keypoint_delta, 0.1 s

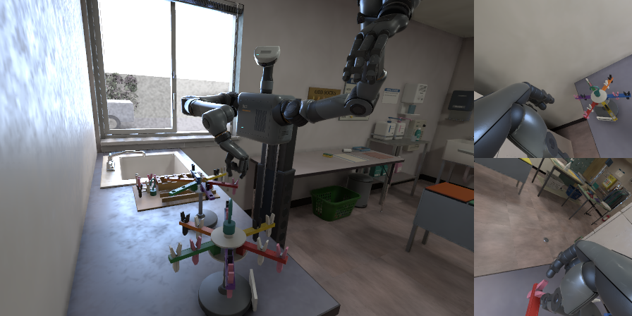R 15 312 840, -5 100 0, 94 5 -34, 14, tips 17 25 124, 25 68 125, 6 43 76, -13 40 66. L 281 -44 553, 0 100 0, 73 0 68, 96, tips 17 13 122, 29 -106 123, 6 -107 125, -18 -107 121. Base. Camera 535, 2 28 96, 100 -6 0

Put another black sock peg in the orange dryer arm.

R500500500458498516542502486t500471501i503531501m500528543r500500500 L500500500
